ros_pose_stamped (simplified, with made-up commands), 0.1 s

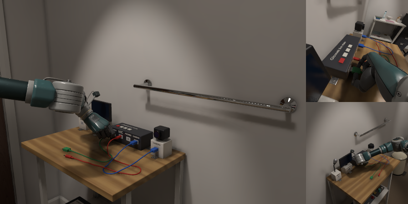R 633 -263 26, 45 -11 -89, -20 -98 2, 8, tips 18 31 107, 18 62 108, 6 45 62, -10 43 56, -22 42 51. Base. Camera -181 -1005 441, 83 52 -22, 53 -85 1
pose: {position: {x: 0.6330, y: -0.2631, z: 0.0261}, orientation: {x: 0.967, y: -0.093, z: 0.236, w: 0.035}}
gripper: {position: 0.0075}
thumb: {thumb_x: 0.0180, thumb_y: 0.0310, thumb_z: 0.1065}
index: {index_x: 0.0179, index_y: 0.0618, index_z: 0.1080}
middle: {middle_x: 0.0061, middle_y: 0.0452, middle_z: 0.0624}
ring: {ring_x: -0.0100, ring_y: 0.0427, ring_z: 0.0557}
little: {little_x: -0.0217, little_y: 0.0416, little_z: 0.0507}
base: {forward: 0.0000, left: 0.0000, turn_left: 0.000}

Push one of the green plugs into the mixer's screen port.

pose: {position: {x: 0.6391, y: -0.2639, z: 0.0264}, orientation: {x: 0.968, y: -0.089, z: 0.232, w: 0.036}}
gripper: {position: 0.0000}
thumb: {thumb_x: 0.0188, thumb_y: 0.0404, thumb_z: 0.1018}
index: {index_x: 0.0200, index_y: 0.0524, index_z: 0.1035}
middle: {middle_x: 0.0061, middle_y: 0.0449, middle_z: 0.0626}
ring: {ring_x: -0.0101, ring_y: 0.0428, ring_z: 0.0555}
little: {little_x: -0.0214, little_y: 0.0416, little_z: 0.0507}
base: {forward: 0.0001, left: 0.0000, turn_left: 0.000}
